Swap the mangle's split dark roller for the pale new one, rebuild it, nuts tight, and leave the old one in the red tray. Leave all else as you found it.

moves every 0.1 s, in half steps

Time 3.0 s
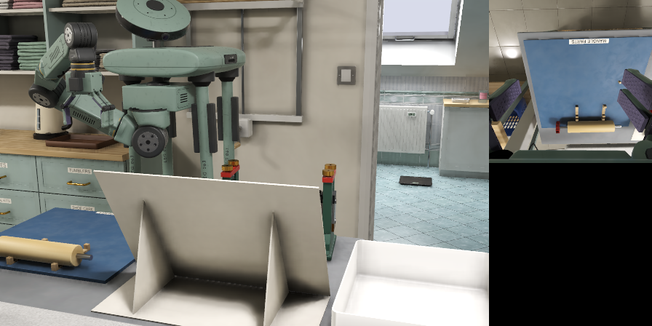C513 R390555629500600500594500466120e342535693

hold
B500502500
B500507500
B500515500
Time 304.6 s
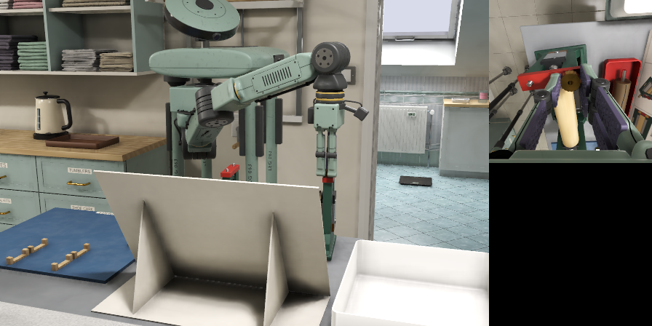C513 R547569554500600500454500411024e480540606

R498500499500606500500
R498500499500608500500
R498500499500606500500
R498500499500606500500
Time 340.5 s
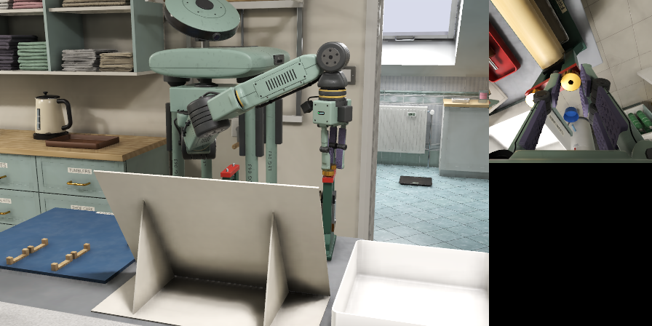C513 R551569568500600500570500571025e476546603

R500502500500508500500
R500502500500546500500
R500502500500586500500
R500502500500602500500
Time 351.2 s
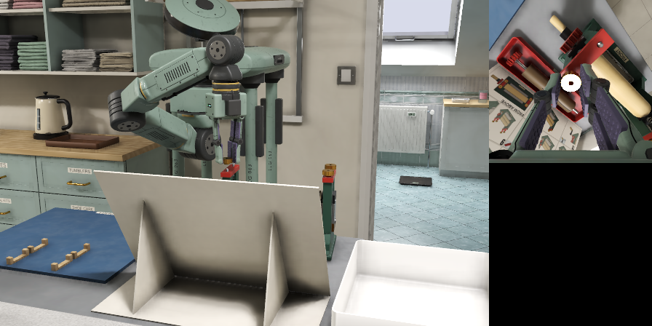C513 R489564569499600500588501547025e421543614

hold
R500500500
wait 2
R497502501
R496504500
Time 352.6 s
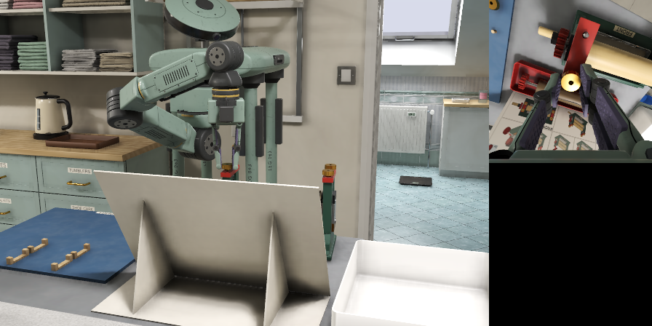C513 R489568569500600500600500496025e420541616

R498502499500612500500e497460524
R498502499500610500500
R498502499500610500500e500480512
R498502499500610500500e500490507
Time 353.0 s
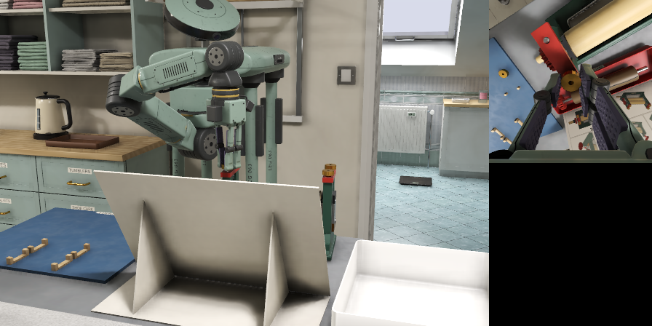C513 R489568569500600500562500422025e419534620

R498502499499608502500e500502500
R498502499499608502500
R498502499500606500500e500500500
R497502498500604500500e499506497
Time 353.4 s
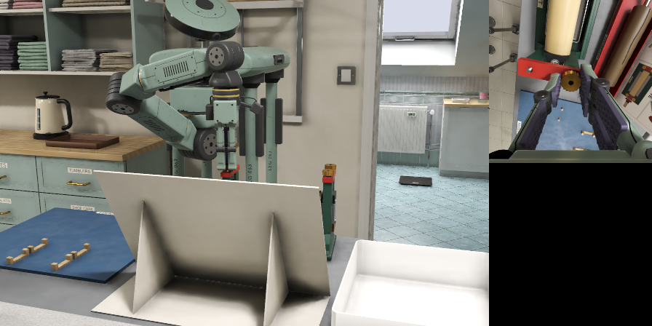C513 R489568569500600500486500401025e419533621

R497502498500606500500e500506496
R497502498500606500500e500498500
R497502498500606500500e498500499
R496502500502604501500e498508496
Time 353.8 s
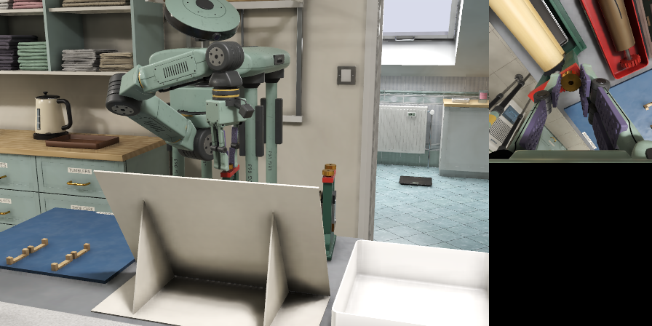C513 R489568569501600500419500441025e419533621

R496502500502606501500e501504498
R496502500502604501500e500502500
R496502500499604502500e499498502
R496502500499604502500e500498500
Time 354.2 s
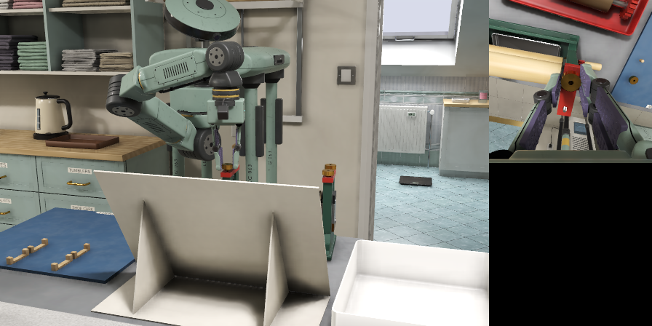C513 R489568569501600500400501507025e419534620

R496502500502608501500e499498502
R497502501502608501500e499506497
R497502501500604500500e499500502
R497502501500604500500e498502499
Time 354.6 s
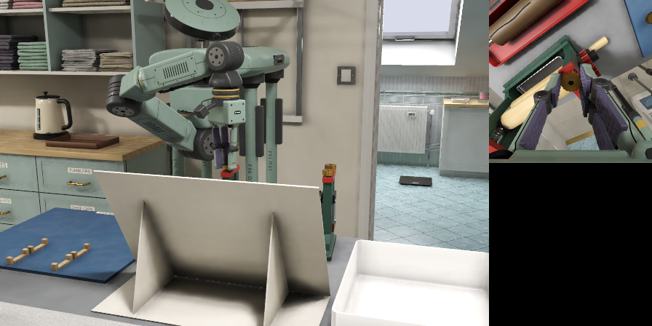C513 R489568569501600500444501583025e419534621

R497502501502606501500e501494503
R497502501502596501500
R497502501502562501500
hold
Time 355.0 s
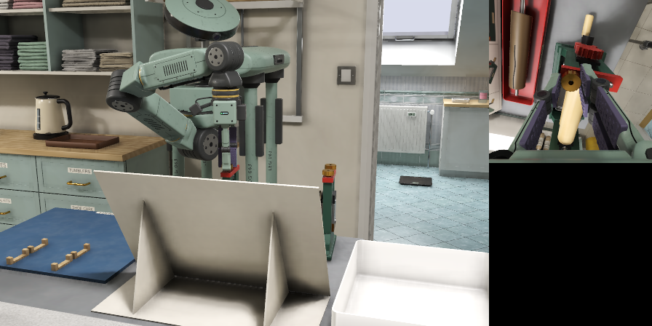C513 R489568569500600500508500600025e420531622

hold
hold
R500500500500500500500
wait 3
R500500500500500500510
R500500500500500500509
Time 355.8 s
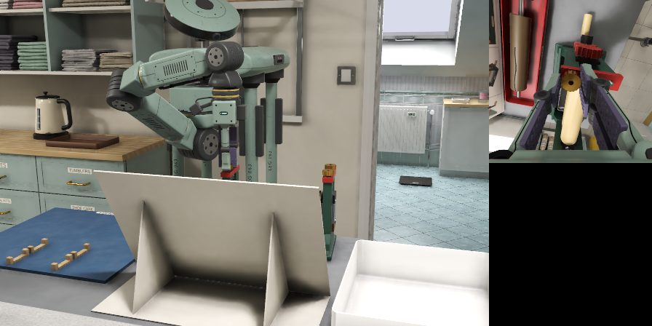C513 R489568569500600500509500600025e420530622

hold
hold
R500500500500482500500
R499502502499438502500
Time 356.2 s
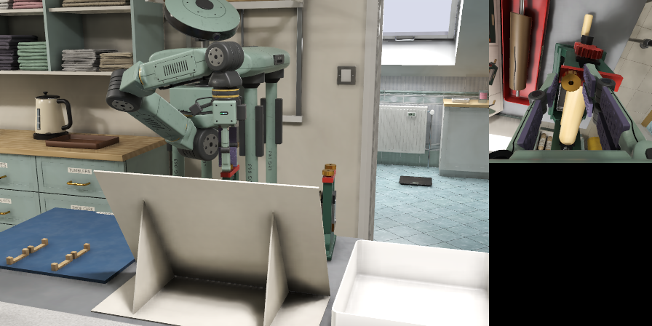C513 R489568569500600500504500600034e420531622

R497502501499402502500
R500500500500390500500
R500500500502388501500
R500500500500390500500e501542475
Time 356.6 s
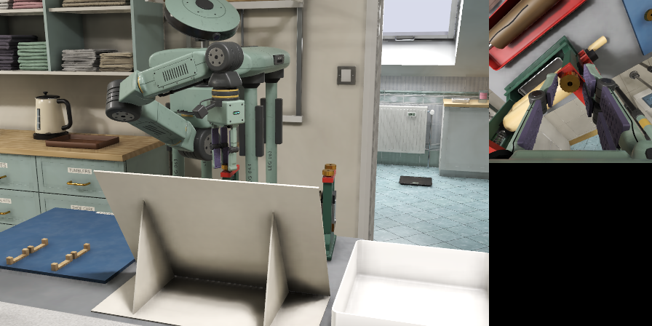C513 R489568569500600500431500573034e419538618

R500500500500386500500
R500502500499390502500e501508494
R500500500500390500500
R499498502500386500500e501494503
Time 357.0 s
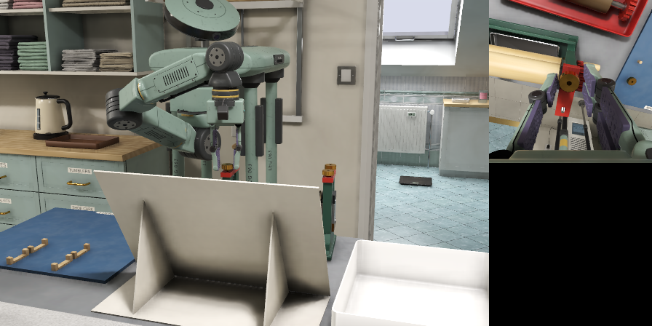C513 R489568569500600500400500495034e419543615

R500502500500390500500
R500500500499390502500e501494503
R500500500500388500500
R500498500500386500500e500494504
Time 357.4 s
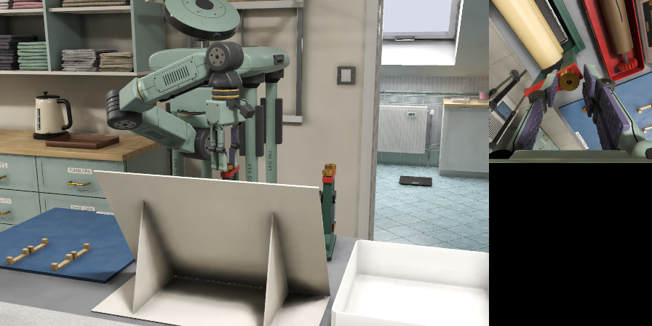C513 R489568569500600500439500421034e419543615

R500502500500388500500
R500500500500388500500e500498500
R500500500500388500500e501500498
R500498500499388502500e501494503
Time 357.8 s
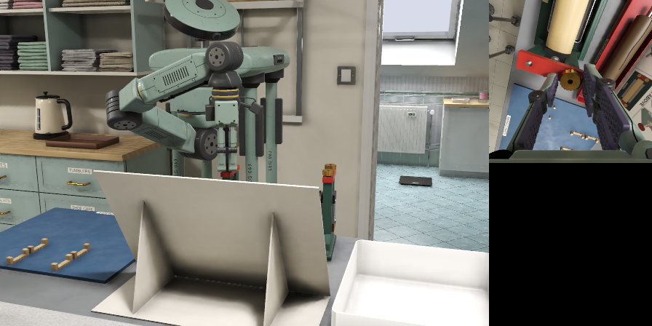C513 R489568569500600500519500402034e419543615

R500500500500388500500e501500498
R500500500500386500500e499496502
R500500500500390500500e500500500
R500500500500390500500e501496503
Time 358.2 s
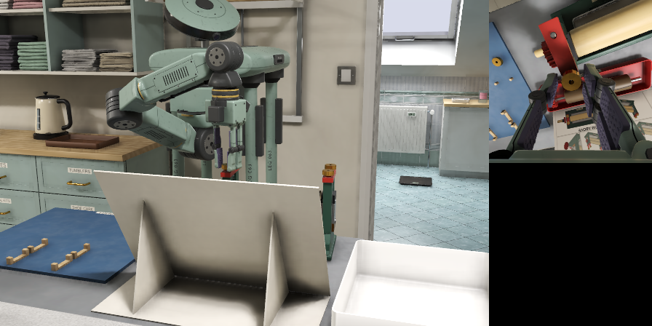C513 R489568569500600500587500451034e419542615

R500500500500390500500e501502498
R500500500500388500500e500498500
R500500500500404500489e501494503
R500500500499450502500
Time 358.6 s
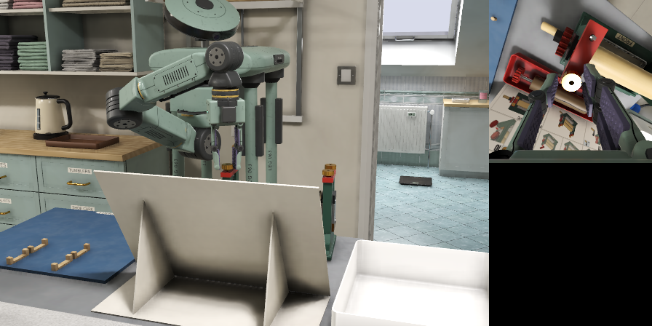C513 R489568569500600500598500521034e419542615

hold
hold
hold
hold
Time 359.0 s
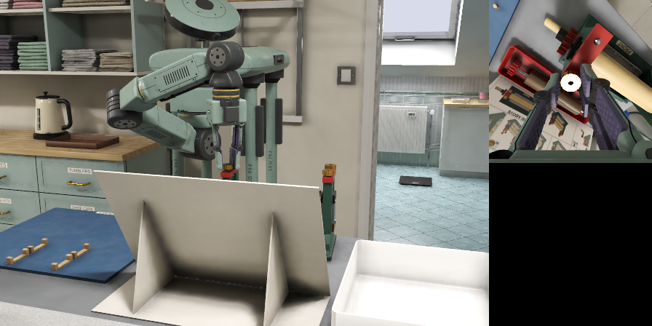C513 R489568569500600500594500534025e420542615

R498500499500518500497
R498500499500562500500
R498500499500598500500
R498500499500612500500
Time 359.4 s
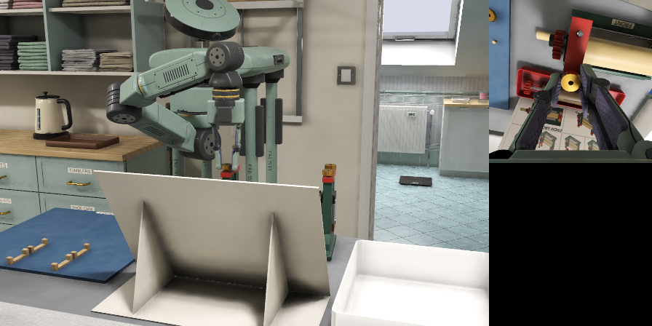C513 R489568569500600500599500483025e419538617

R498500499500614500500
R498500499500614500500e500482512
R498500499500614500500e500494504
R498500499500614500500e499498502
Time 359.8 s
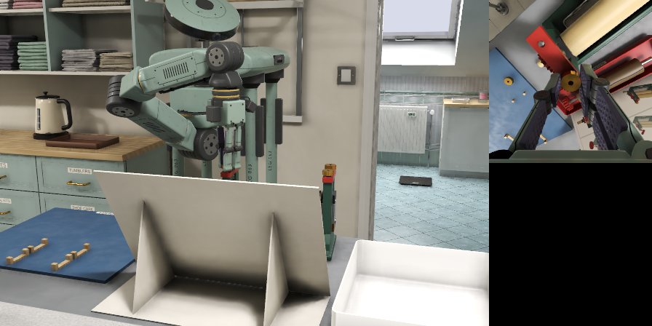C513 R489568569500600500552500415025e419534620

R498500499499616502500e500494504
R498500499499616502500e502496501
R497500498500612500500e498502499
R497500498500614500500e499498502
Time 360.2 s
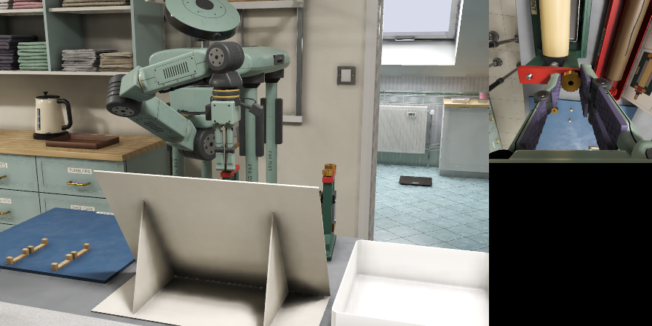C513 R489568569501600500470500405025e419534620

R496500500499614502500e498502499
R496500500499616502500e500500500
R496500500500614500500e500502500
R497500501500614500500e500502500
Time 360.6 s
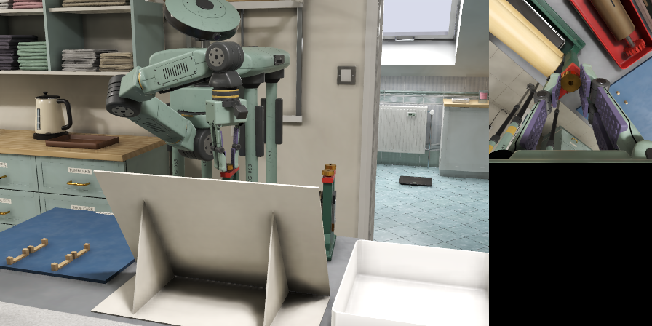C513 R489568569501600500408501461025e419534620

R497500501502614501500e502498501
R497500501502616501500e502494501
R497500501502614501500e501494503
R497500501500614500500e501500498
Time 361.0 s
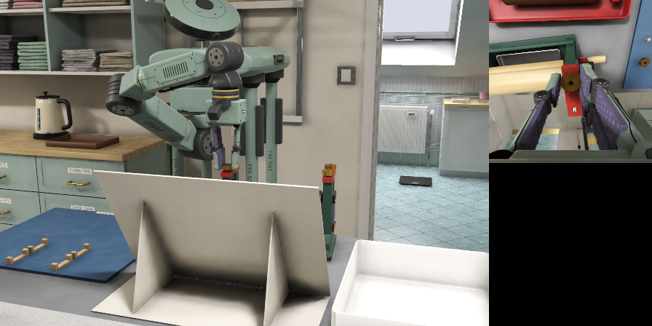C513 R489568569501600500410501544025e419533621

R497500501499614502500e499498502
R497500501502614501500e501502498
R497500501502616501500e500502500
R497500501500614500500e500502500
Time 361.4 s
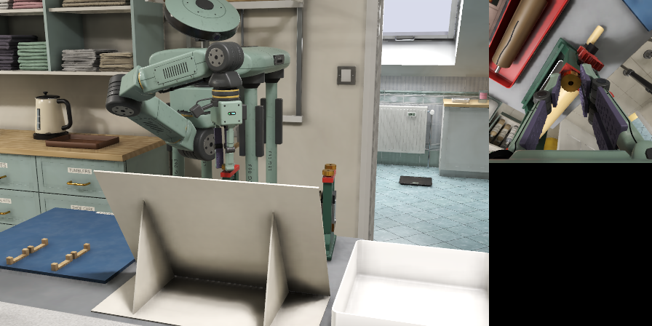C513 R489568569500600500476500597025e419534620

R499500502500596500500
R499500502502550501500
hold
hold
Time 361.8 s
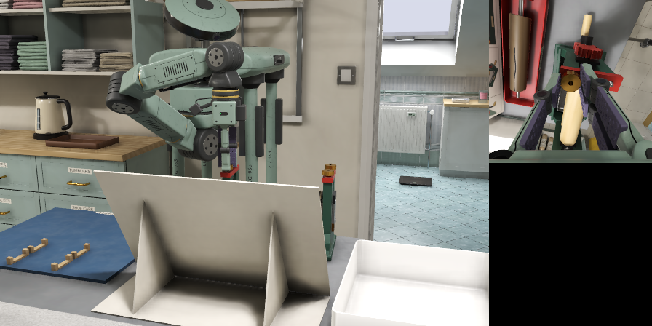C513 R489568569500600500509500600025e419532621

R499500502500500500509
hold
hold
hold
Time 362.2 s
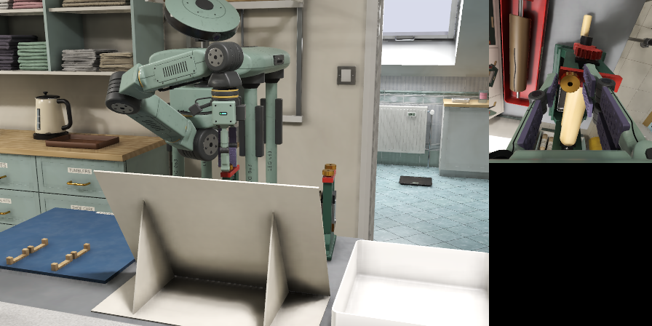C513 R489568569500600500509500600034e419532622

R501500498500496500500
R501500498500462500500
R500500500500418500500e499532478
R500500500500392500500
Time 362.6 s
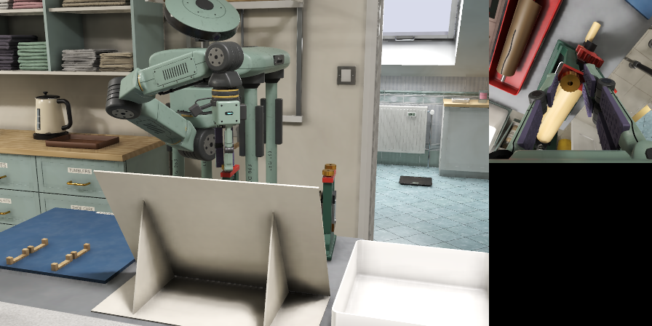C513 R489568569500600500468500595034e419535619

R500502500500386500500
R500500500499388502500
R500500500499386502500e502516489
R500500500500388500500e501510494
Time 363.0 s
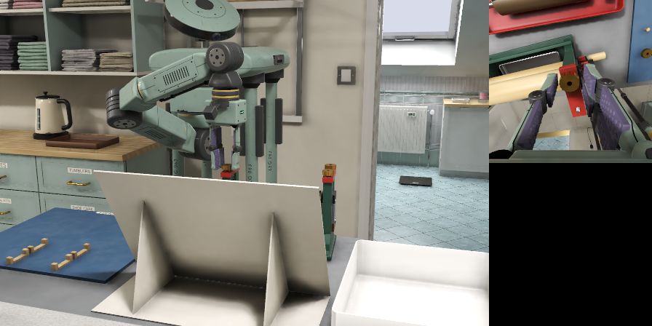C513 R489568569500600500407500537034e419542616

R500500500500390500500e500506496
R500500500500388500500e500500500
R500500500500388500500e500500500
R500500500500388500500e500500500
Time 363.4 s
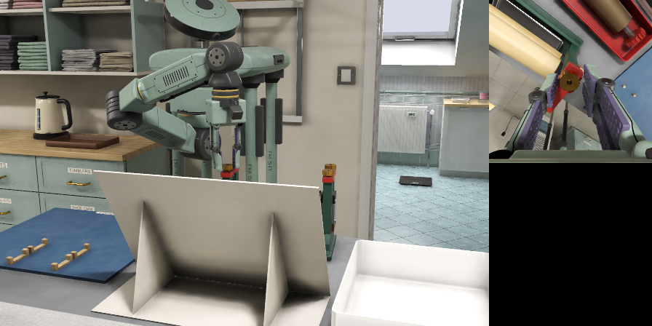C513 R489568569500600500411500454034e419542615

R500500500500388500500e500500500
R500500500500388500500e499498502
R500500500500388500500e500500500
R500500500500390500500e499498502
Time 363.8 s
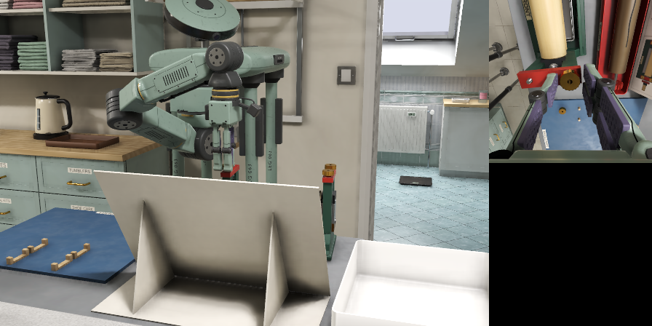C513 R489568569500600500477500403034e419542615

R500500500500386500500e500500500
R500500500500388500500e499498502
R500500500500388500500e500500500
R500500500500390500500e499500502
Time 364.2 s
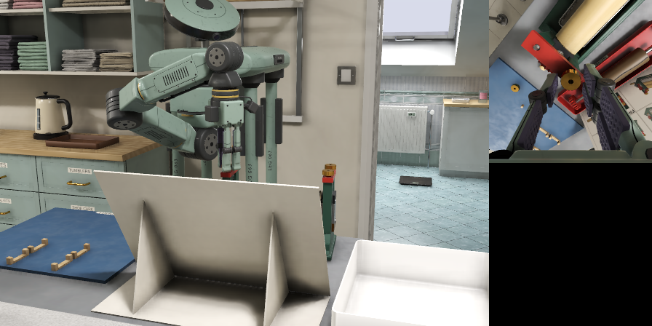C513 R489568569500600500559500419034e419542615

R500500500500388500500
R500500500500390500500e500500500
R500502500500388500500e499498502
R499500502499390502500e498496503
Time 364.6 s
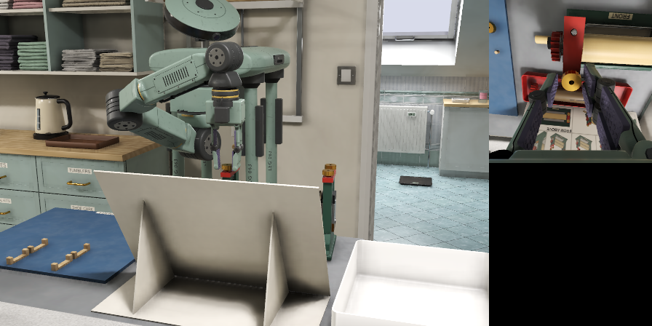C513 R489568569500600500598500481034e419543615

R500500500500392500489
R500500500500428500500e501510494
R500500500500472500500
R500500500
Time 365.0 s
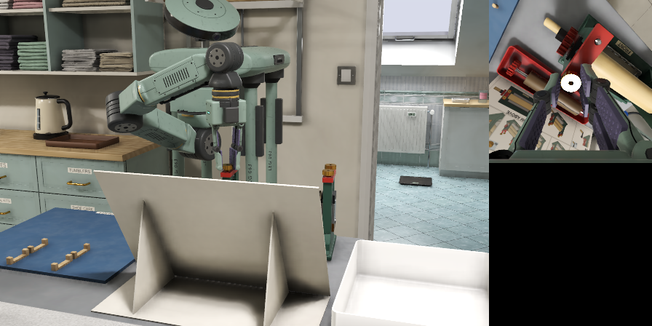C513 R489568569500600500594500535025e420544614

hold
hold
R500498500500504500497
R500498500500540500497
R498500499500584500497
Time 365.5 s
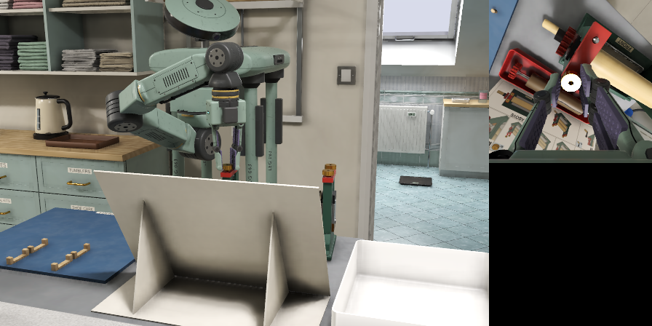C513 R489568569500600500598500522025e419543615

R498500499499606502500
R498500499500614500500
R498500499500612500500
R498500499500612500500
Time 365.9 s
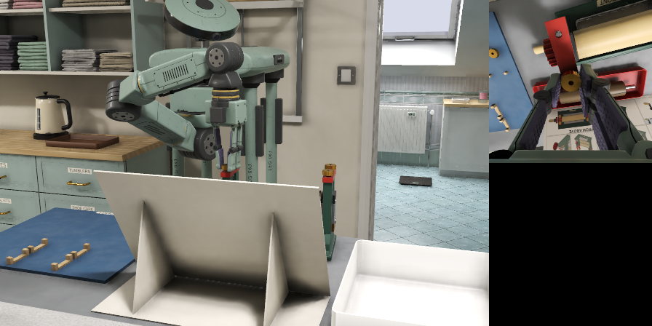C513 R489569569500600500582500443025e419536619

R498500499500612500500e500482512
R498500499500612500500e501502498
R498500499499612502500e502498501
R498500499499616502500e501502498
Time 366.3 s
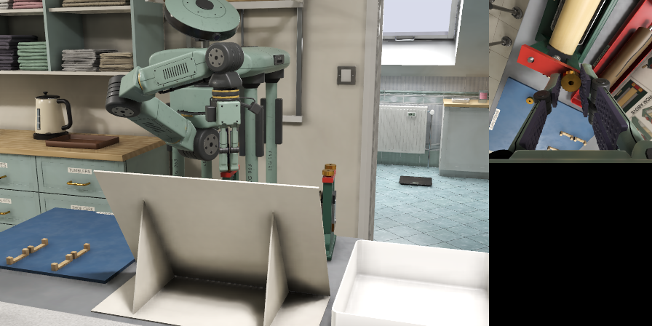C513 R489569569500600500511500401025e419534620

R498500499500614500500e500500500
R497500498500612500500e497502501
R497500498500614500500e501494503
R497500498500614500500e499496502
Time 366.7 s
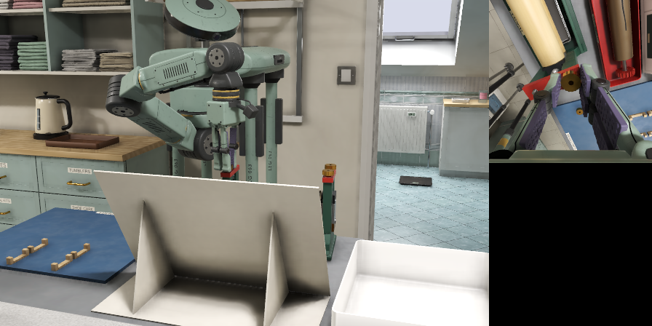C513 R489569569500600500432500427025e419534620

R497500498500612500500e501502498
R497500498500612500500e499500502
R496500500500612500500e499504497
R496500500502614501500e500498500
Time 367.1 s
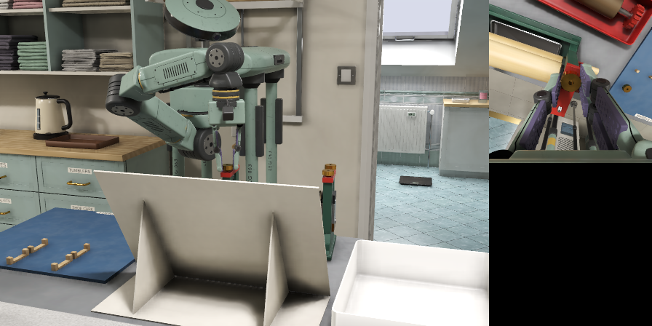C513 R489569569501600500400501492025e419534620

R496500500502614501500e501502498
R497500501499612502500e500502500
R497500501499614502500e500500500
R497500501500612500500e499504497
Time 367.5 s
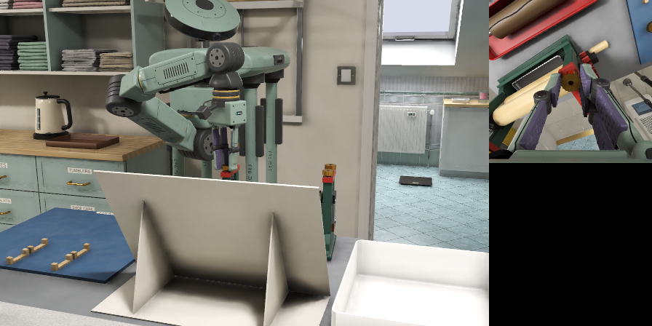C513 R489569569500600499437501578025e419534620

R497500501500612500500e499498502
R497500501502610501500
R497500501502576501500
R497500501500530500500
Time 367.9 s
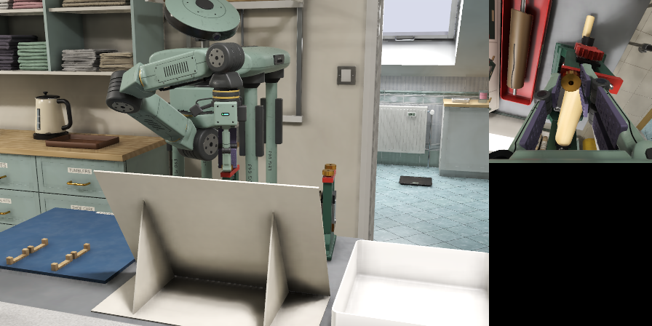C513 R489569569500600500506500600025e420531622

R497500501500506500500
hold
R497500501500500500509
hold
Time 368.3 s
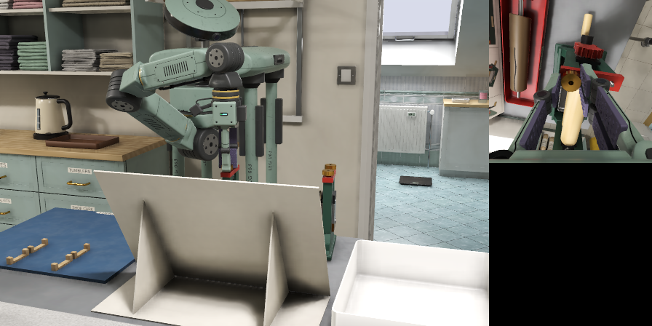C513 R489569569500600500509500600025e419531622

hold
hold
R500500500500496500500
R500500500500460500500
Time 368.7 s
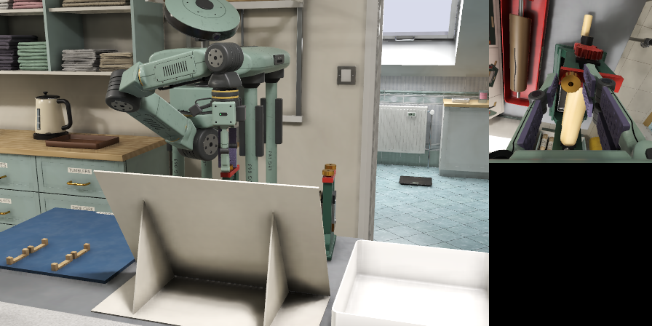C513 R489569569500600500508500600034e419531622

R500500500500416500500
R502500501500392500500e499540474
R500500500499388502500
R500500500499390502500
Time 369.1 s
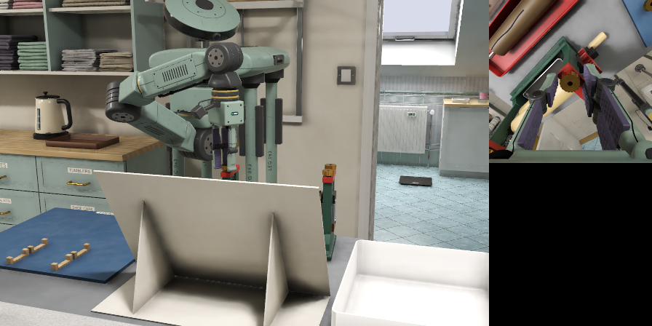C513 R489569569500600500439501579034e419538618

R500500500500388500500
R502500501500386500500e504514489
R500500500499386502500
R500500500499388502500e500500500
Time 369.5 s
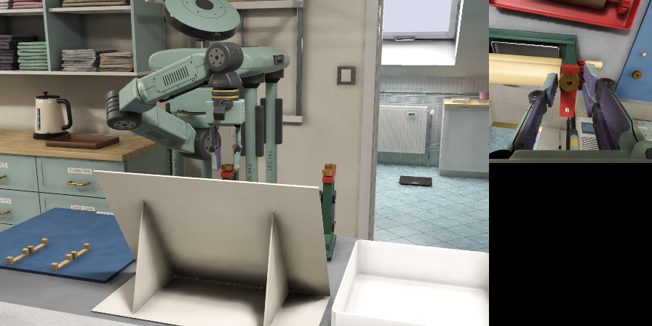C513 R489568569500600499400500506034e419543615

R500502500502388501500e502496501
R500500500500386500500e500492504
R500500500500388500500
R500498500500388500500e501502498
